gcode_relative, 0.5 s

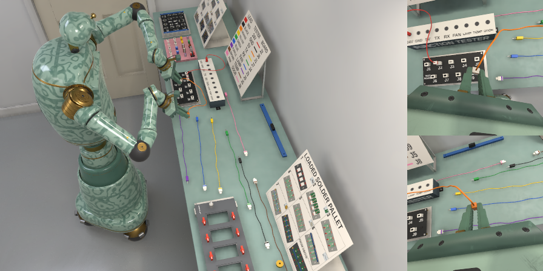R 503 -133 163, 69 -1 -72, 0 -100 1, 11. L 500 136 162, 50 6 -87, -26 -94 -21, 15. Base. Camera 436 -1488 1448, 7 68 -73, 99 -16 -5

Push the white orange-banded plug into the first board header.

T1 G91 G1 X0.0 Y0.0 Z0.0 A0.0 B0.0 C0.0 S0.0
T2 G91 G1 X0.0 Y0.0 Z0.0 A0.0 B0.0 C0.0 S0.0
M100 (base) 30.9 141.9 0.6
